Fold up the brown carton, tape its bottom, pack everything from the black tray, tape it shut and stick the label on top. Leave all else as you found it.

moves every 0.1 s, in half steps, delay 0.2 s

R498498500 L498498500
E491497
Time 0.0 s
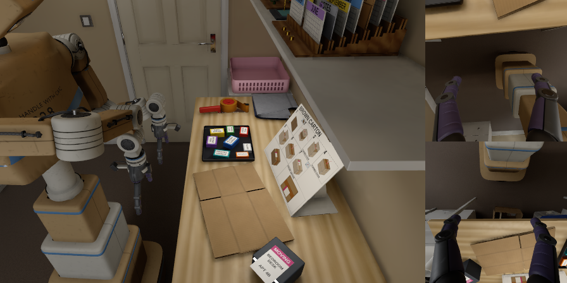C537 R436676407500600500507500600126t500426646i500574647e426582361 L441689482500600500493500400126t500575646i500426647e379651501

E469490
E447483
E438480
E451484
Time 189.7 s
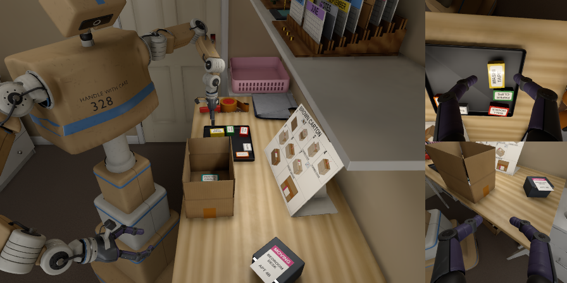C537 R444680364570551550558500418050t500467646i500533646e347628352 L495698553500600500492500600064t500540646i500459647e477591589

L499520503t500496499i500505499
L498522501t500488498i500511498
L497526502t500501501i500492501
L497530502t500503501i500492501
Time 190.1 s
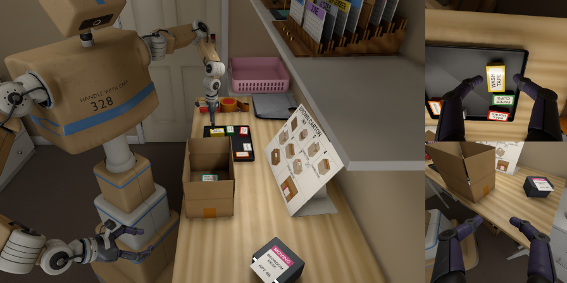C537 R444680364570551550558500418050t500467646i500533646e347628352 L495703554500600500492500600052t500537645i500469646e480593587

L498536501
L498538501
L498532501
L497520499
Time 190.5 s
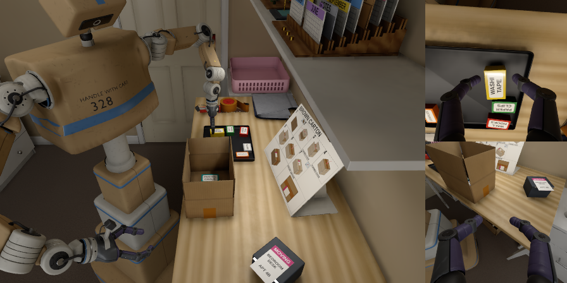C537 R444680364570551550558500418050t500467646i500533646e347628352 L495712554499600500492500600060t500538646i500462647e484596584

L497508499
hold
hold
hold
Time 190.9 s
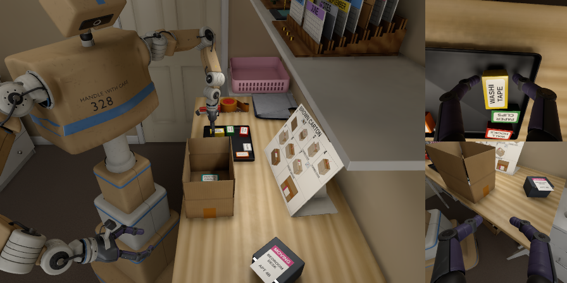C537 R444680364570551550558500418050t500467646i500533646e346628352 L495715554500600500492500600060t500539646i500462647e485597582

hold
hold
L498498497
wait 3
Lt500495500i500505500
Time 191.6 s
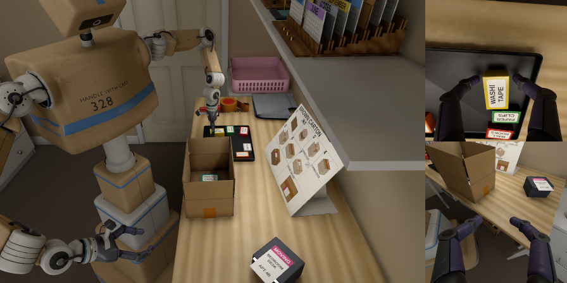C537 R444680364570551550558500418050t500467646i500533646e347628352 L495715553500600500492500600060t500539646i500462647e486598582

hold
Lt500495500i500505500
Lt500495500i500505500
Lt500495500i500505500
Lt500495500i500505500
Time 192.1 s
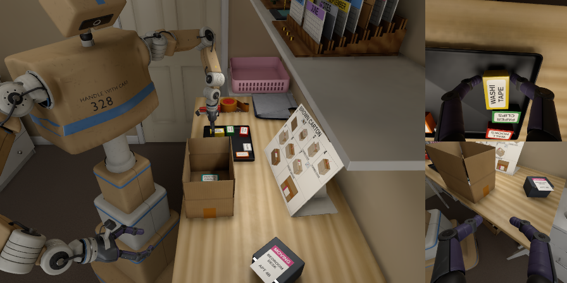C537 R444680364570551550558500418050t500467646i500533646e347628352 L495715553500600500492500600050t500533646i500466647e486598582

Lt500494500i500505500
Lt500499500i500502500
Lt500494498i500509498
Lt500489496i500517495
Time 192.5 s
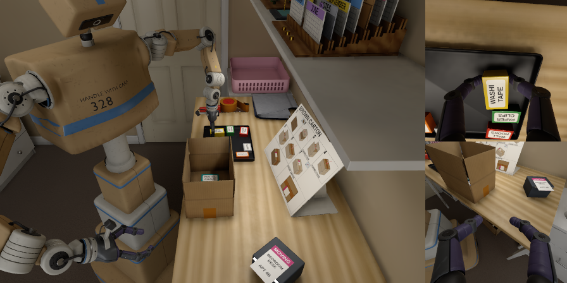C537 R444680364570551550558500418050t500467646i500533646e347628352 L495715553500600500492500600042t500529647i500470647e486598582

Lt500486496i500521494
hold
Li500521494
L498496501t500487496
Li500520494
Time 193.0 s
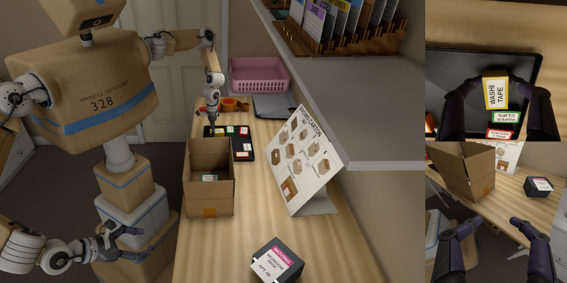C537 R444680364570551550558500418050t500467646i500533646e347628352 L495715553500600500492500600039t500527646i500472646e486598582

hold
L497496499
hold
L497488499
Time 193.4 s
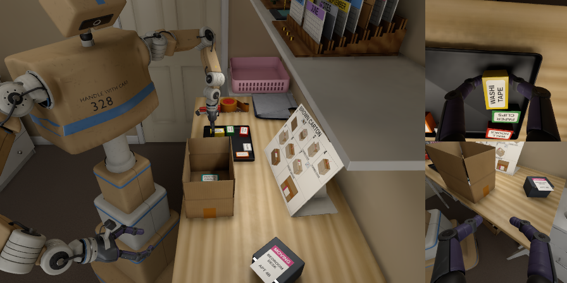C537 R444680364570551550558500418050t500467646i500533646e347628352 L495715553500600500492500600039t500527646i500472646e486597582

L499474498
L500454486497504502500
L501434463490510507500
L501426434483518511500
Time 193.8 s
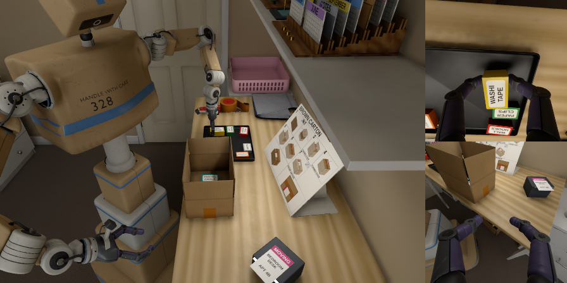C537 R444680364570551550558500418050t500467646i500533646e346628352 L495710552499600499493501600039t500527646i500472646e483595584

L502426407476526514500
L504428393471534515500
L505428390467538513500
L501424392464542508500
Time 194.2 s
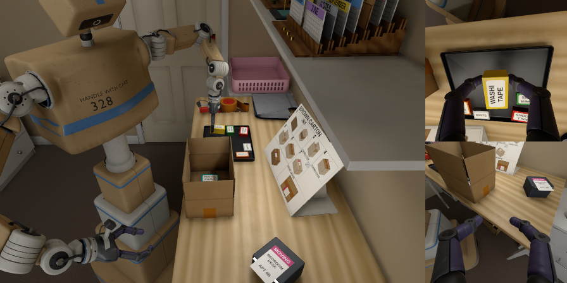C537 R444680364570551550558500418050t500467646i500533646e347628352 L495695534489598484510517598039t500527646i500472646e484593584

L500416393461546503500
L498414402461548500500
L498412402461550495500
L495414401463550492500
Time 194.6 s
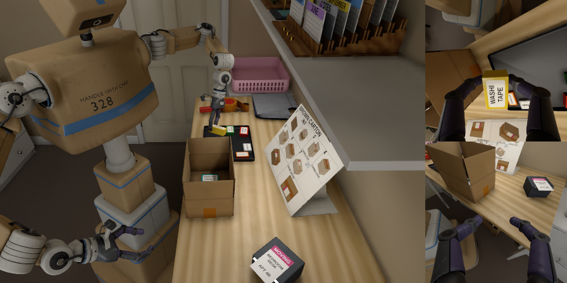C537 R444680364570551550558500418050t500467646i500533646e346628352 L496678511478591464540542582039t500527646i500472646e488592581

L492416396463552489500
L490428390469552487500e548486438
L489446381479550483500
L488474377490546478500
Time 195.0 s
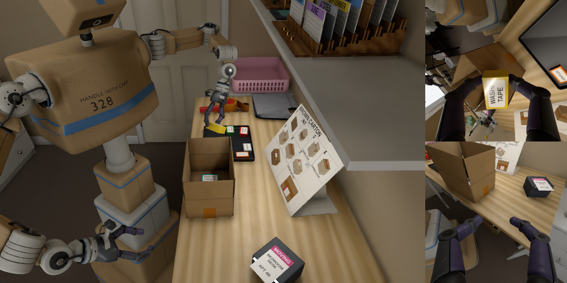C537 R444680364570551550558500418050t500467646i500533646e346628352 L494661489469582453569554549039t500527646i500472646e496590572

L485502375499542474500
L486530376507538468500
L487552385514532464500e531496326
L487570393516530460500
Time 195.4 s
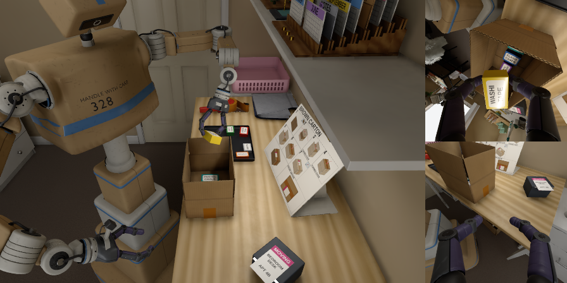C537 R444680363570551550558500418050t500467646i500533646e346628352 L492663460472589464591537520039t500527646i500472646e509589543

L492582399519528458500
L495594414519524458500
L497606432517520464500
L497612453509512474500
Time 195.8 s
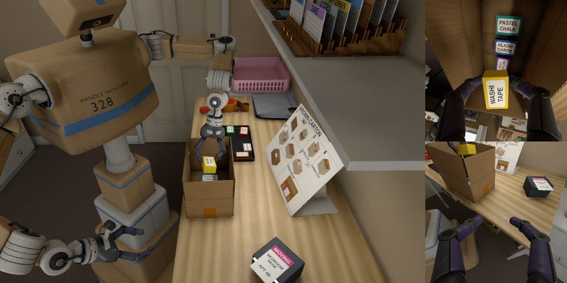C537 R444680363570551550558500418050t500467646i500533646e346628352 L491678442489597479599512506039t500527646i500472646e507591506

L499614474504504485500
L502598492500500493500
L503572501
L502548503
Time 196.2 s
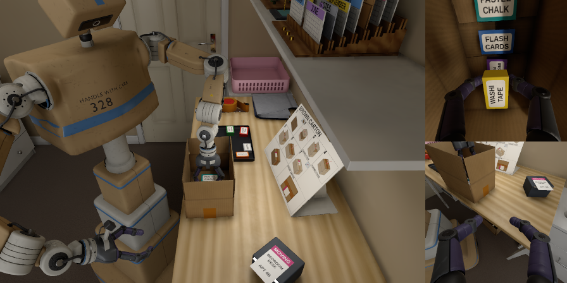C537 R444680363570551550558500418050t500467646i500533646e346628352 L490701434499599485600501499039t500527646i500472646e498604491

L501526504
L501512504
hold
hold
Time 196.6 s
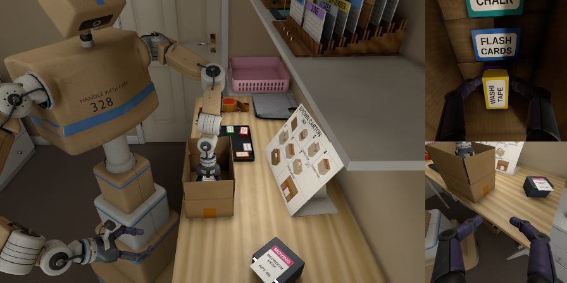C537 R444680363570550550558500418050t500467646i500533646e346628352 L491708434500599485600500500039t500527646i500472646e496609490

hold
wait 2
L500498507
hold
hold
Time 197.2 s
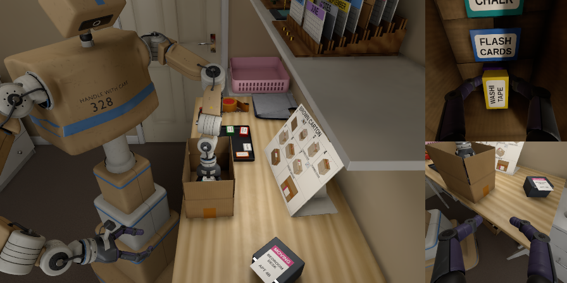C537 R444680363570550550558500418050t500467646i500533646e346628352 L491708434500599484600500500039t500527646i500472646e497609490

hold
Lt500493499i500511498
Lt500499500i500501500
Lt500502500i500498500
Lt500504500i500496500
